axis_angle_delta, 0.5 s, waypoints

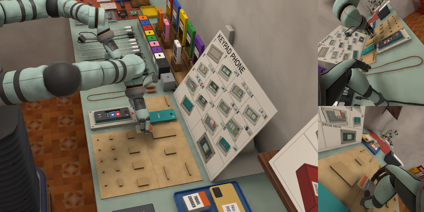R 628 -263 43, 4 -2 -100, 0 -100 2, 18, tips 14 18 91, 14 59 92, 6 38 53. L 583 37 70, 0 0 -100, -57 82 0, 81, tips 13 10 103, 18 -89 104, 3 -90 105. Base. Camera 431 -1106 922, 21 71 -67, 97 -25 4

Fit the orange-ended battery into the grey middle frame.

right position: -6.9 8.7 0.0; rotation: 0.41 0.87 -0.27 0.5; gripper: 0.3; thumb: 0.0 1.2 -0.4; index: 0.2 -1.2 -0.5; middle: 0.0 0.0 0.0
left position: 0.0 0.0 0.0; rotation: -0.80 -0.59 0.09 0.1
base: 0.0 0.0 0.0
